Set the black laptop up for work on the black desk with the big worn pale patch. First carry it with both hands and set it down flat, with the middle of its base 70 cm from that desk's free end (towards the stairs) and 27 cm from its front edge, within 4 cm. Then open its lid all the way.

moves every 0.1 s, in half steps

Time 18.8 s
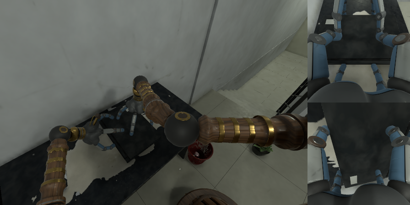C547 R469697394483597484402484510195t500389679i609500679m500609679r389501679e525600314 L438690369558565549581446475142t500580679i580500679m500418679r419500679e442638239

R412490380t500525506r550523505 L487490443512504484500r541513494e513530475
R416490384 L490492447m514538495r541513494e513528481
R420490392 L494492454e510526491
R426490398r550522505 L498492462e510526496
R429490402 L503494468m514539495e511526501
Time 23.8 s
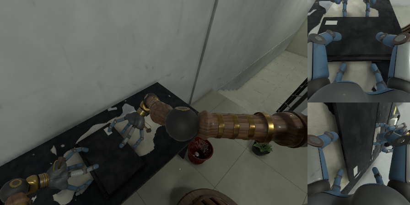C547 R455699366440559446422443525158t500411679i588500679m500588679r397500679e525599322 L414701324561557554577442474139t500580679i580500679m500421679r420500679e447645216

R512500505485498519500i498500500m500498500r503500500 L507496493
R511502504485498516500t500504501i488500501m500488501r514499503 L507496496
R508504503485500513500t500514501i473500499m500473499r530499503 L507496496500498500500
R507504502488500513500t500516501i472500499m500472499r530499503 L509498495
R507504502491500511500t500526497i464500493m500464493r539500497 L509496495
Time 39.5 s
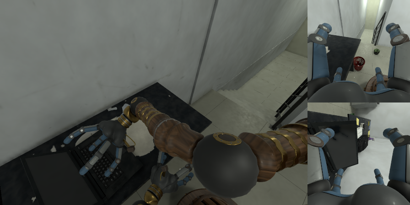C547 R438645312431538438433435535184t500398679i602500679m500602679r398500679e534569277 L532675326559514579560426469195t500610679i610500679m500390679r390500679e464640173

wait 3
R504500502 L504500502
hold
hold
L503500500
hold
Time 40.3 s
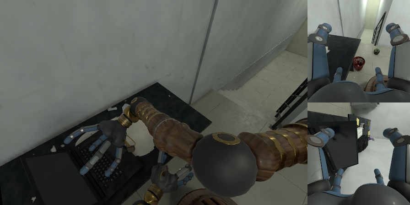C547 R438645312431538438433435535184t500398679i602500679m500602679r398500679e534569278 L532675326559514579560426469195t500610679i610500679m500390679r390500679e464640173

hold
hold
hold
hold
hold
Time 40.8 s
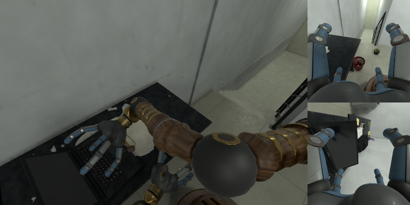C547 R438645312431538438433435535184t500398679i602500679m500602679r398500679e534569278 L532675326559514579560426469195t500610679i610500679m500390679r390500679e464641173

done
